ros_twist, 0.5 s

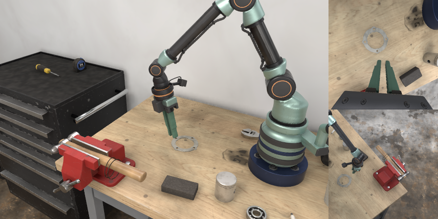R 307 -154 88, -18 9 -98, -33 93 15, 12. Camera 517 614 618, -20 -85 -48, -97 23 -1

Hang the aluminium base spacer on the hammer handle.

twist: {linear: {x: -0.087, y: -0.088, z: -0.017}, angular: {x: 0.04, y: 0.61, z: -1.13}}
gripper: {position: 0.012}
